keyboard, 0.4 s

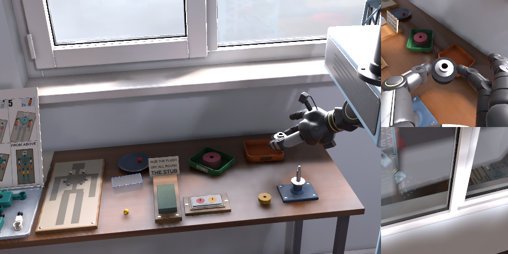R 242 706 1190, -60 57 56, 66 -4 75, 47, tips 0 -37 176, 30 95 176, 0 33 178, -30 94 176. Camera 824, -2 48 87, 100 4 0

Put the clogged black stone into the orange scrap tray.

> a21 f32 w70 e16 x15
